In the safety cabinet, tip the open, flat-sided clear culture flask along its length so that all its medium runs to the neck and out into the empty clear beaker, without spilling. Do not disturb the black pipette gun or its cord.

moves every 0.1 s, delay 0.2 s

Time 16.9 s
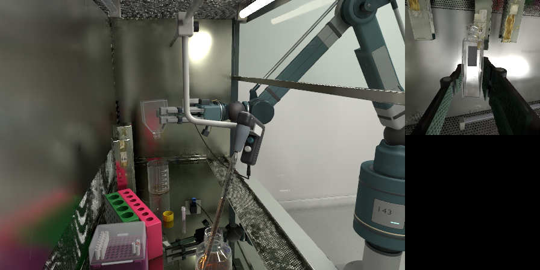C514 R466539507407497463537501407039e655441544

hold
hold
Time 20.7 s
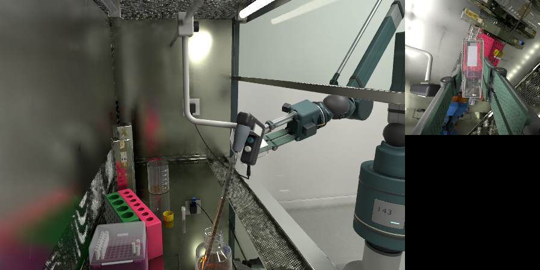C514 R545552456408528473512587548039e708424538

R521529461518498508500
R517531460519498508500
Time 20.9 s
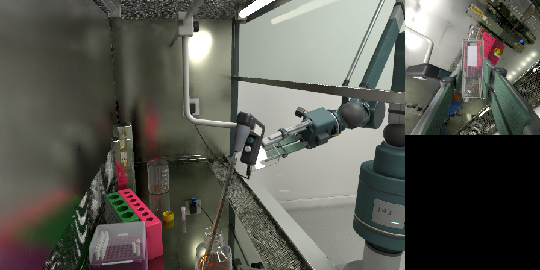C514 R551556448406525475506581558039e705425534

R512533460519499507500
R508534460519500507500
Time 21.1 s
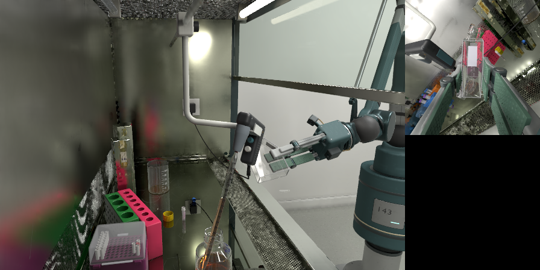C514 R556562440405521478500573569039e698428524

R502533461520500506500
R498532461520500506500
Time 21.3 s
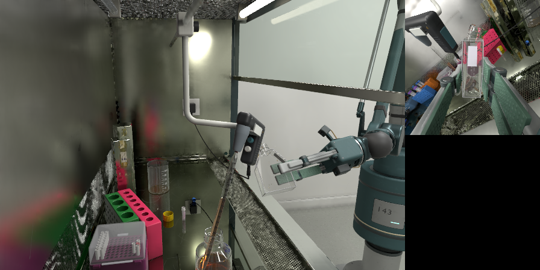C514 R558569431403517481495562579039e691432512

R491531461520500506500
R484530461521501506500
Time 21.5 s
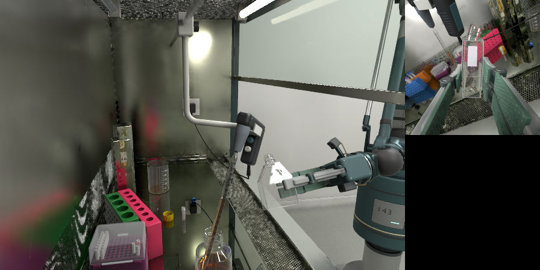C514 R558576422402515484493548587039e684438500

R473526466521502505500
R463521473519503504500
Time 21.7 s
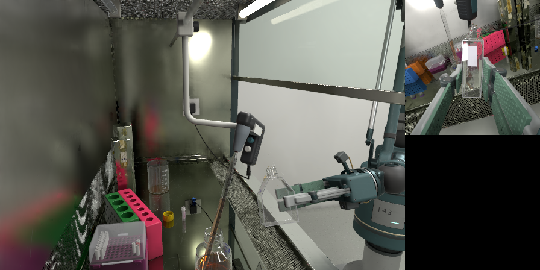C514 R555583414402512486491534594039e678445488

R455515486515504503500
R451510498511505502500
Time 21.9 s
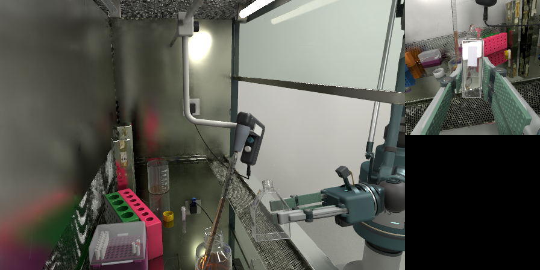C514 R548588407401510491493517598039e673453478

R450506507507506501500
R452504511504506501500
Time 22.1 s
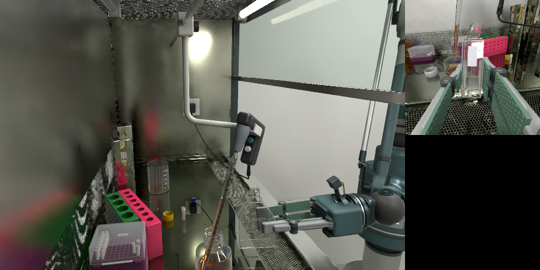C514 R538591405400509496496507600039e667459473

R456503513502505501500
R460503513501504501500
